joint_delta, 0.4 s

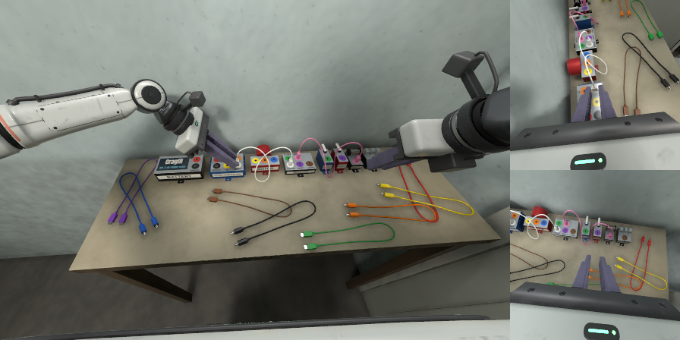R joints 102 78 -86 139 79 -84 61, 411 -289 1036, 47 0 -88, 1 -100 0, 21. L joints 86 37 -95 85 116 -55 -51, 528 48 939, 3 -61 -79, -100 -2 -1, 18. Torso joints 375. Base. Head -2 50. Camera 147 -3 1340, 65 -3 -76, -4 -100 0

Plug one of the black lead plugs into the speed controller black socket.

R495500509500502497499500 L576566482584487503617500 T499 B500500500
